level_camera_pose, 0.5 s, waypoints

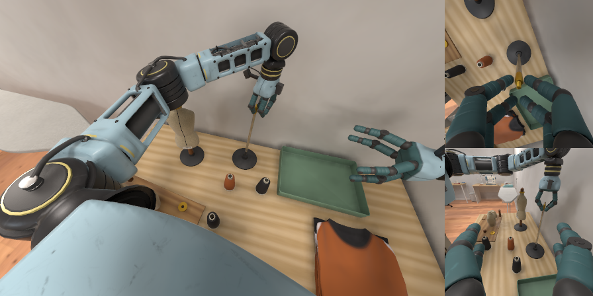R 339 308 206, -89 22 40, 41 -3 91, 112, tips 19 -66 131, 19 66 131, -19 66 131, -19 -66 131. L 140 368 433, 0 100 0, 67 0 75, 15, tips 19 15 130, 19 -15 131, -19 -10 130, -19 9 130. Base. Head 29 54. Camera 732, 0 81 58, 100 0 0
R585577301411522540541497591112t500500500i500500500m500500500r500500500 L535592358500600500567500575015t500500500i500500500m500500500r500500500 B500500500 E500500

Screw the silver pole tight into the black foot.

L536592364499600500453499588019t500503500i500497500m500493501r500508501
